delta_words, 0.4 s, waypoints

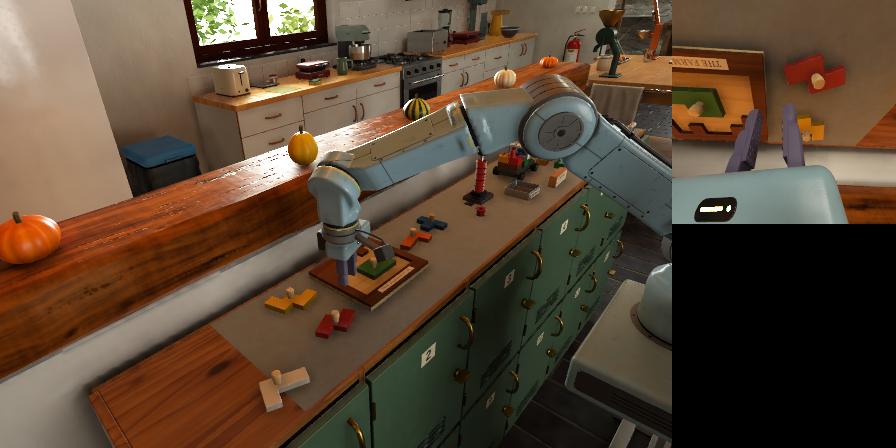R -14 461 650, 0 100 -1, -47 -1 -88, 25. Camera 541, -3 47 88, 100 6 0

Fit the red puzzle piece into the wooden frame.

R left 23 down 17 near 46 ccw 14 tipleft 1
